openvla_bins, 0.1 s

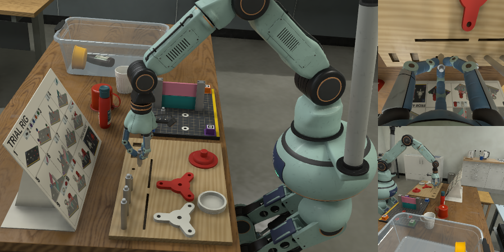R -147 81 1337, -8 85 52, -50 42 -76, 10, tips 0 -13 145, 12 6 146, -12 6 146. Base. Camera 862, 8 -85 -52

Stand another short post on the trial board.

137 119 141 128 128 128 0 128 128 128 128 128 128 128 128 128 128 128 128
